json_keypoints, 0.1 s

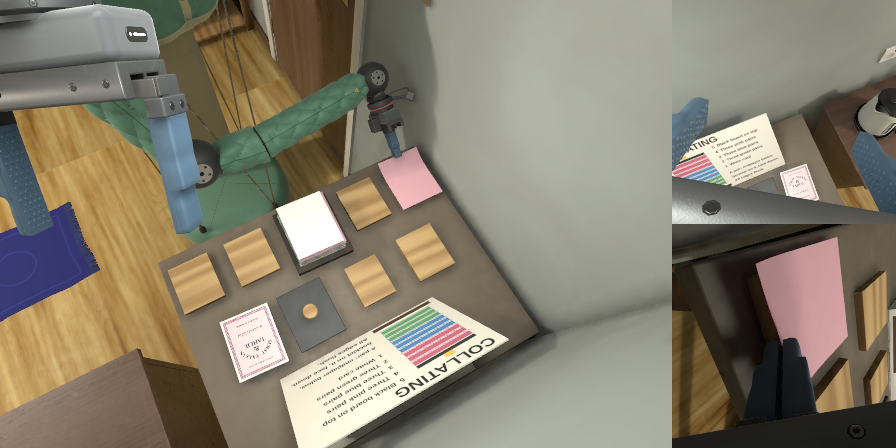R 583 349 838, 76 -16 -62, 61 -13 78, 1. L 760 -239 1591, 62 -38 -69, -67 -71 -21, 110. Base. Camera 946 -195 1859, -28 25 -93, 64 77 2
{"right": {"points": [490.9, 369.3, 913.2, 576.2, 350.9, 830.0, 589.2, 348.1, 846.7]}, "left": {"points": [685.7, -193.3, 1673.4, 716.6, -285.0, 1577.1, 803.7, -192.5, 1604.9]}, "base": [0.0, 0.0, 0.000]}

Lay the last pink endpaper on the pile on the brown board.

{"right": {"points": [489.2, 369.0, 917.9, 579.6, 349.6, 840.7, 591.1, 347.2, 857.5]}, "left": {"points": [685.6, -193.3, 1673.5, 716.5, -285.0, 1577.2, 803.6, -192.6, 1604.9]}, "base": [0.0, 0.1, 0.000]}
